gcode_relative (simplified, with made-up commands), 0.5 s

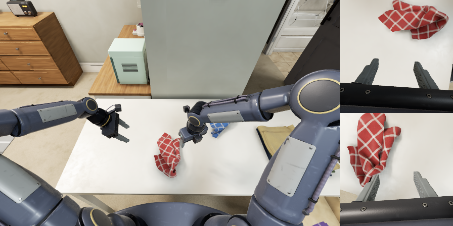R 424 -90 952, 10 6 -99, 43 -90 -1, 66. L 463 207 963, 8 -49 -87, -99 -17 0, 69. Base. Head 0 49. Camera 51 1 1577, 66 0 -75, 0 -100 0

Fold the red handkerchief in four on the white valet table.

T1 G91 G1 X34.7 Y-36.9 Z14.6 A1.1 B-2.9 C12.8 S69.5
